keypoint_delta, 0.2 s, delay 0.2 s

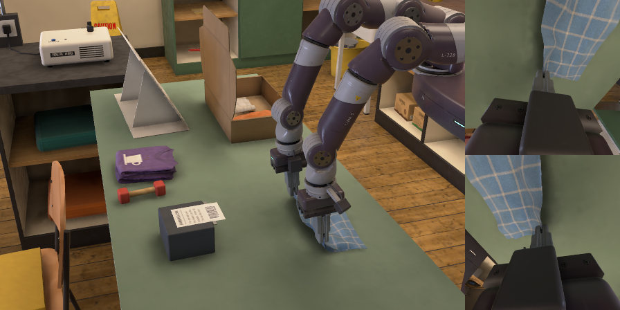R 152 775 1277, 10 99 3, -97 11 -23, 2. L 199 773 1068, 9 100 2, 97 -9 23, 2. Base. Camera 815, 0 47 89, 100 1 0

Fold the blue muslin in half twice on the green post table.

R476516494508498503508499503 L476517495505498500514498502 B500500500
